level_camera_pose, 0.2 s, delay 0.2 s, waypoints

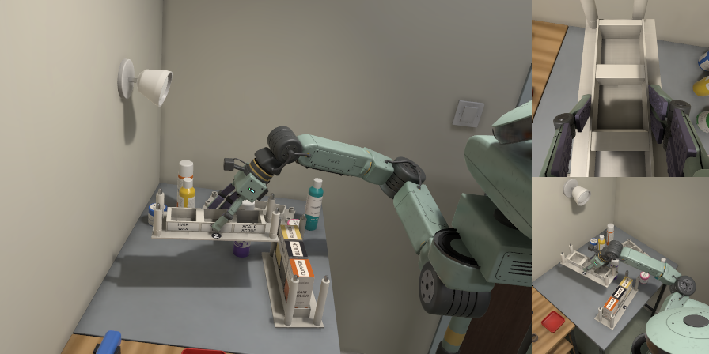R -50 601 1009, -57 82 -7, -13 0 99, 67. Base. Camera 800, 5 43 90, 99 -11 0
R487650502443582493487500599067 B500500500

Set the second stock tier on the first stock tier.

R498646502448582475457500590058
